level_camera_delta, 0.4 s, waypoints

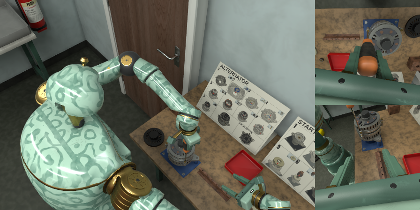R 260 1060 412, -58 48 66, 75 1 66, 60. L 93 997 553, 3 100 2, -45 -1 90, 29. Base. Camera 1283, -2 80 60, 100 3 0

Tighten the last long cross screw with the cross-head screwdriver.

R499500500500501500500 L500502500499397499471 B500501500
